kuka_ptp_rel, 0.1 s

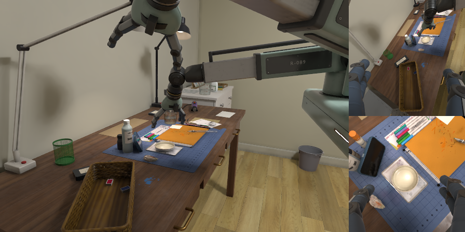R joints -4 82 159 -24 -68 148, 687 -214 144, 27 -36 -89, -74 -67 4, 118, tips 0 -68 145, 12 66 147, -12 67 146. L joints 29 108 90 53 -95 -11, 588 251 453, 47 -65 -60, -88 -28 -38, 126, tips 0 75 145, 12 -74 147, -12 -74 147. Torso joints 687. Camera 377 754 462, 27 -92 -27, -96 -28 1

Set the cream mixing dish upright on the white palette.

END
